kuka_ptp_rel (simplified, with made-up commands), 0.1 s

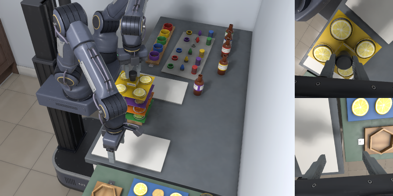R joints -7 19 -51 97 -1 57 -40, 368 -472 980, 0 0 -100, 0 -100 0, 80. L joints -34 51 43 74 -38 88 -156, 329 -172 1085, 0 0 -100, 83 55 0, 35. Torso joints 517. Camera 642 -1069 1876, -19 69 -70, 96 28 2

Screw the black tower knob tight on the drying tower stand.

L: PTP_REL {A1 0.09, A2 0.06, A3 0.22, A4 -0.08, A5 -0.11, A6 0.15, A7 -1.28}
L: GRIP(49.5)
